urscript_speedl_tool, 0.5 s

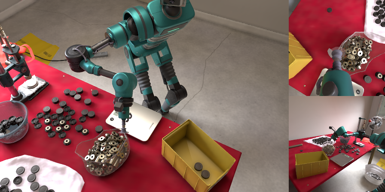R -79 757 473, -2 71 -70, -99 -11 -8, 0. Camera 935, 0 76 65, 100 0 0

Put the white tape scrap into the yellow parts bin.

speedl(in_tool([0.048, -0.235, 0.012, 0.40, 0.07, -0.23]), a=5)
rq_move(255)
